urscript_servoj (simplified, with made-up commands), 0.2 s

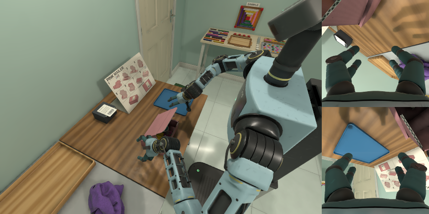R joints 48 45 -81 126 23 -102 31, 415 -187 929, 45 -31 -84, 69 72 10, 99, tips 18 -58 131, 19 57 131, -19 57 131, -19 -57 131. L joints 6 51 -41 126 6 -65 11, 462 195 909, 68 -5 -73, -47 74 -48, 69, tips 19 43 131, 19 -42 131, -19 -43 131, -19 43 131. Torso joints 781. Base. Camera 208 514 1636, 29 -62 -72, -90 -43 0
right: servoj([0.8401, 0.7921, -1.4107, 2.2068, 0.4013, -1.7882, 0.5404])
right: rq_move(30)
right: set_thumb([0.018, -0.058, 0.131])
right: set_index([0.019, 0.057, 0.131])
right: set_middle([-0.019, 0.057, 0.131])
right: set_ring([-0.019, -0.057, 0.131])
left: servoj([0.1109, 0.8821, -0.7238, 2.2001, 0.1043, -1.1295, 0.1916])
left: rq_move(98)
left: set_thumb([0.019, 0.043, 0.131])
left: set_index([0.019, -0.042, 0.131])
left: set_middle([-0.019, -0.043, 0.131])
left: set_ring([-0.019, 0.043, 0.131])
set_torso([0.781])
set_base([0.000, 0.000, 0.0000])

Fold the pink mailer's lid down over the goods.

right: servoj([0.8599, 0.7460, -1.2376, 2.0848, 0.6863, -1.8413, 0.5556])
right: rq_move(29)
left: servoj([0.2619, 0.7654, -0.6704, 2.0337, 0.3995, -1.1715, 0.1444])
left: rq_move(97)
left: set_middle([-0.019, -0.042, 0.131])
set_base([0.000, 0.000, 0.0002])
